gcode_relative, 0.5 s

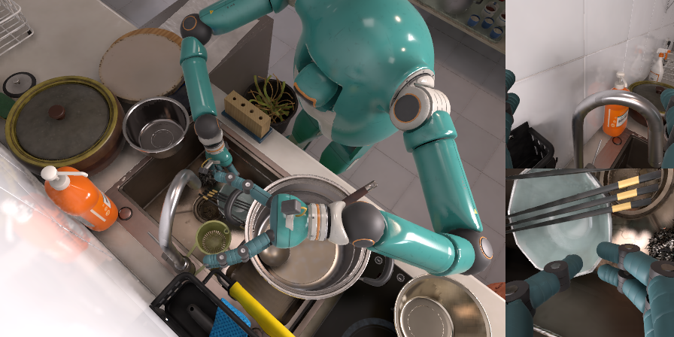R 430 3 135, -5 34 -94, 44 -84 -33, 12, tips 0 -15 145, 12 14 146, -12 15 146. L 577 260 651, 82 -57 -7, -57 -82 -3, 126, tips 0 75 145, 12 -74 147, -12 -74 147. Base. Camera 640 433 1228, -25 -34 -91, -85 52 4

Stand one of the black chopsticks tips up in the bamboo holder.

T1 G91 G1 X9.0 Y15.0 Z7.2 A-2.7 B-4.7 C19.9 S13.0
T1 M100 (thumb) 0.0 -4.2 2.1
T1 M100 (index) 0.0 2.9 0.7
T1 M100 (middle) 0.0 1.0 0.5
